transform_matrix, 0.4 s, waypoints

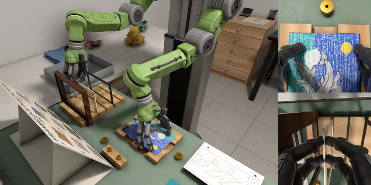R 506 -197 138, 21 -1 -98, -98 0 -21, 0, tips 18 -6 146, 18 6 146, -18 6 145, -18 -6 145. L 434 225 28, 0 44 -90, 100 -1 -1, 86, tips 19 58 149, 18 -44 148, -18 -71 146, -18 69 146. Base. Camera 866 528 610, -60 -56 -58, -68 73 0
right matrix: 0.001 -0.979 0.205 0.506 -1.000 -0.002 -0.008 -0.197 0.008 -0.205 -0.979 0.138; gripper: 0.000; thumb: 0.018 -0.006 0.146; index: 0.018 0.006 0.146; middle: -0.018 0.006 0.145; ring: -0.018 -0.006 0.145
left matrix: 0.011 1.000 -0.004 0.434 0.900 -0.008 0.436 0.225 0.436 -0.008 -0.900 0.028; gripper: 0.086; thumb: 0.019 0.058 0.149; index: 0.018 -0.044 0.148; middle: -0.018 -0.071 0.146; ring: -0.018 0.069 0.146
base: 0.000 0.000 0.000

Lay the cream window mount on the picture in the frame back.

right matrix: 0.001 -0.993 0.118 0.503 -1.000 -0.001 -0.001 -0.198 0.001 -0.118 -0.993 0.149; thumb: 0.018 0.022 0.128; index: 0.018 -0.032 0.118; middle: -0.018 -0.031 0.118; ring: -0.018 0.031 0.119
left matrix: 0.012 1.000 -0.007 0.435 0.896 -0.008 0.444 0.225 0.444 -0.012 -0.896 0.028; gripper: 0.087; middle: -0.018 -0.068 0.147; ring: -0.018 0.067 0.147
